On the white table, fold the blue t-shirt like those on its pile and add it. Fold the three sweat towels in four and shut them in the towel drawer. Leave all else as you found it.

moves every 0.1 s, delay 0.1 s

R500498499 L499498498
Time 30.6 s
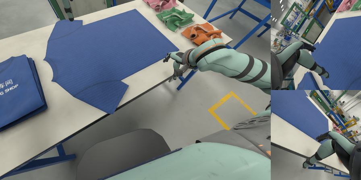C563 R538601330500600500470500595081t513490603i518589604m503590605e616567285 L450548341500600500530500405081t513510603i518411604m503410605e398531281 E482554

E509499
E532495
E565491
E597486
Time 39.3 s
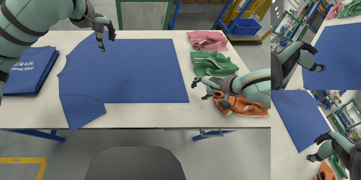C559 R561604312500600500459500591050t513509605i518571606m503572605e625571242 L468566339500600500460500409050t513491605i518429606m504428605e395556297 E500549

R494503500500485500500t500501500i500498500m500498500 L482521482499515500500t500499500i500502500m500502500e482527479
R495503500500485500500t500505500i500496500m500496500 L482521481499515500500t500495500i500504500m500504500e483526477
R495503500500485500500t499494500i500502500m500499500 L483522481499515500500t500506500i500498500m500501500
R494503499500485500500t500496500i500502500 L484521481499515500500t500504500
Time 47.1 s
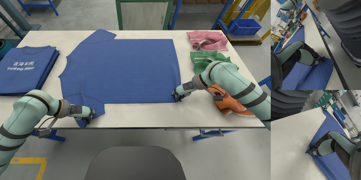C558 R545622314502600501400502499000t512529605i517543605m503542605e613586261 L443622289499600500403499475000t512470605i516457606m503457605e381602231 E500549

hold
hold
L500501499t504467483
R500500499 L500500499
R501496499 L499496499
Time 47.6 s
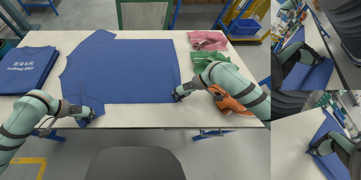C559 R545622314502600501400502499000t513529605i518542606m503542605e613586261 L443622289499600500403498475000t513469605i517457606m506457605e381602231 E500549

R502491499 L498492498
R502489499e501497502 L498489498
R502488499e501497502 L498488498
R502488499 L497489499
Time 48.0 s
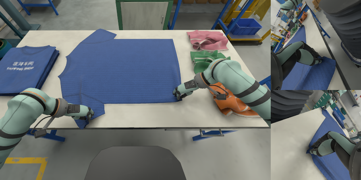C559 R546619314502600500400502499000t513529605i518542606m503542605e614584260 L443618288498600500403498475000t513469605i518457606m506457605e379600231 E500549

R502489499 L497489499
R502493499 L499493499
R501497499 L500497499
hold
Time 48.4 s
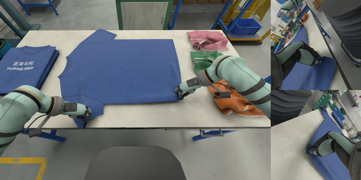C559 R547615314502600501400502499000t513529605i518542606m503542605e615582261 L442615288498600500403498475000t513469605i518457606m506457605e376597233 E500549

hold
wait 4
B494500500
B481500500
B466500501
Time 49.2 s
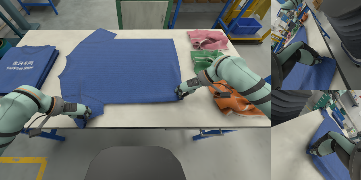C559 R547616313501600500400501499000t513529605i518542606m503542605e615582260 L442615287499600499403498475000t513469605i518457606m506457605e376597232 E500549

B454500501
B447500501
B446500500
B450500500
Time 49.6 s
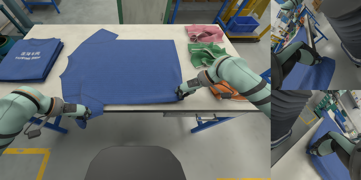C558 R547615313502600501400502499000t513529605i518542606m503542605e615582264 L442615288499600500403499475000t513469605i518457606m506457606e376597236 E500549

B459500501
B471500501
B486500500
hold
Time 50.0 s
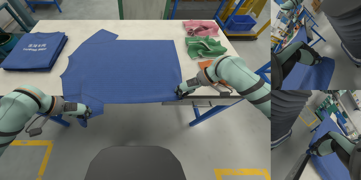C558 R547615315501600501400501499000t513529605i518542606m503542605e615583264 L442615289499600500403499475000t513469605i518457606m506457606e376597236 E500549

hold
hold
hold
hold
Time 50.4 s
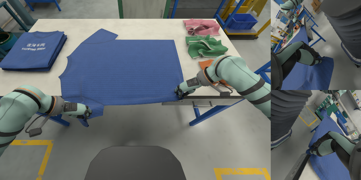C559 R547616313501600500400501499000t513529605i518542606m503542605e615582260 L442615288499600499403498475000t513469605i518457606m506457605e376597232 E500549

hold
hold
hold
hold
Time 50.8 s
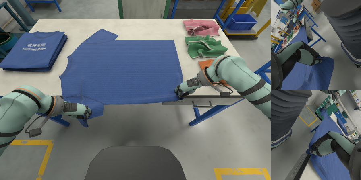C559 R547615314501600500400502499000t513529605i518542606m503542605e615582261 L442615288499600500403498475000t513469605i518457606m506457605e376597233 E500549

hold
hold
hold
hold
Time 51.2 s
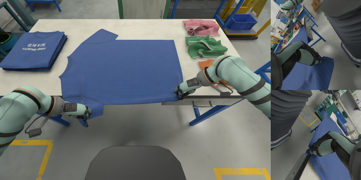C559 R547615314501600501400501499000t513529605i518542606m503542605e615582261 L442615288499600500403498475000t513469605i518457606m506457605e376597233 E500549

R500497500 L500495501
R500496500 L500491503500501500500
R500494501 L500487506500503500500
R500493501 L501483509500503499500
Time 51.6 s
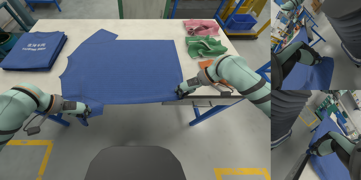C559 R547615314502600500400502499000t513529605i518542606m503542605e615582261 L442613290498600499403498476000t513469605i518457606m506457605e375596235 E500549

R501492502500500501500 L501481511500503499500
R501492503 L500480512501503500500
R500492503 L500479512501504500500e498489523
R500492503 L501480513500504499500
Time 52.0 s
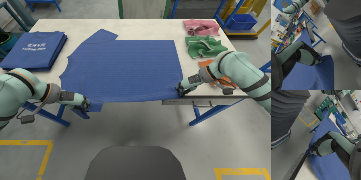C559 R547612315501600500400501499000t513529605i518542606m503542605e615580262 L442605295499600500402499481000t513469605i518457606m506457605e373590244 E500549

R501492503499500501500 L501481514500503499500
R501492503 L500482515501503499500
R500492503499500500500 L500482515500503500500
R500493504498500500500 L501482515500503500500
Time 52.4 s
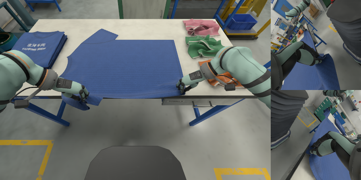C559 R547609317500600499400500499000t513529605i518542606m503542605e615578264 L442597302500600500401500486000t513469605i518457606m506457605e372585254 E500549

R500494505497500500500 L501483516501503500500
R500493504 L500484517501503500500
R500493504498500500500 L500484517500503500500e507492520
R500494505498500500500 L501484517500503500500
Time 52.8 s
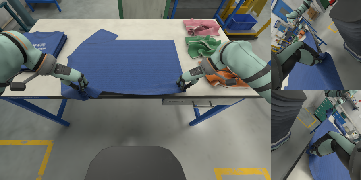C559 R547606320500600495400500499000t513529605i518542606m503542605e614576268 L443589310500600500400500492000t513469605i518457606m506457605e374578265 E500549

R500495505498501500500 L501486516501503500500
R500495504498501500500 L500488515501502500500
R500496503 L500490512
R500497501499500500500 L500493508500501500500
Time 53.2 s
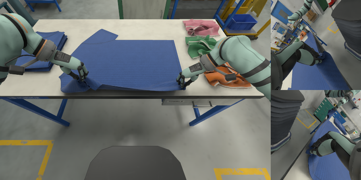C559 R547605322500600492400500500000t513529605i518542606m503542605e613575270 L443585317500600500400500495000t513469605i518457606m506457605e376575271 E500549

R500498500 L500496503
hold
R500498499 L500498499501500500500
hold
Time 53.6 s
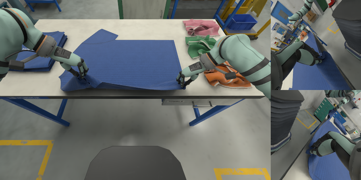C559 R547605322500600491400500500000t513529605i518542606m503542605e613574271 L443584319500600500400500496000t513469605i518457606m506457605e377573273 E500549

hold
hold
B501500500
B510500500
L500499499 B524500500
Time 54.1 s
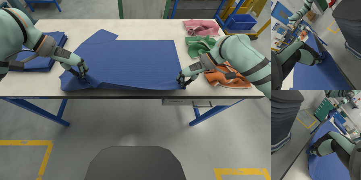C558 R547604322500600491400500500000t513529605i518542606m503542605e613575272 L443583319500600501400500496000t513469605i518457606m506457605e377574273 E500549

B536500499
B544500499
B547500500
B542500500
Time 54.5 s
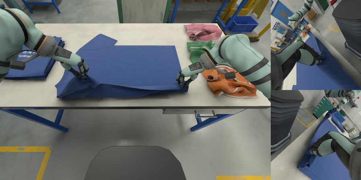C559 R547605323500600491400500500000t513529605i518542606m503542605e612575269 L443584319500600500400500496000t513469605i518457606m506457605e377574270 E500549

B530499499
B515499500
hold
hold
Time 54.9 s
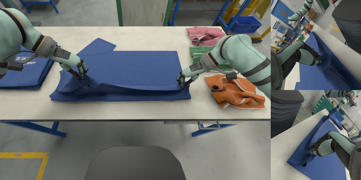C559 R547604321500600491400500500000t513529605i518542606m503542605e613574269 L443584317500600500400500496000t513469605i518457606m506457605e376573270 E500549

hold
hold
hold
hold
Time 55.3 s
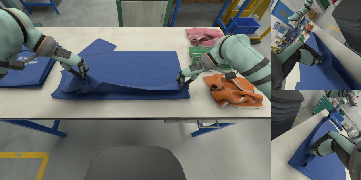C559 R547605322500600491400500500000t513529605i518542606m503542605e613575271 L443584319500600500400500496000t513469605i518457606m506457605e377573273 E500549

hold
hold
hold
hold
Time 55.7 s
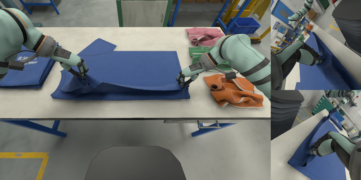C559 R547604322500600491400500500000t513529605i518542606m503542605e613574271 L443584319500600500400500496000t513469605i518457606m506457605e376573273 E500549

hold
hold
hold
hold
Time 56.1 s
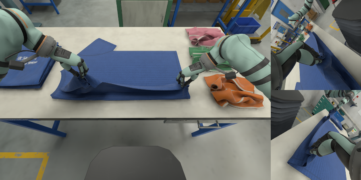C559 R547604322500600491400500500000t513529605i518542606m503542605e613574271 L443584319500600500400500496000t513469605i518457606m506457605e377573273 E500549

hold
hold
R500500499498500500500 L500500499498500500500
R500501498495500500500 L500501499495500500500
R500501497492500500500 L500502499493501500500
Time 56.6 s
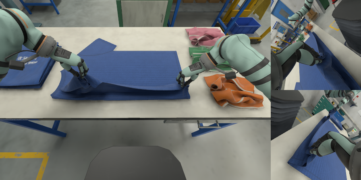C559 R547605322500599490400500500000t513529605i518542606m503542605e613574272 L443584319500600499400500496000t513469605i518457606m506457605e377573273 E500549

R500502497490500500500 L500503499492501500500
R500503497488500500500 L499505499490500499500
R500504496487500500500 L499506499488500499500
R499504495486500500500 L500506499488501500500
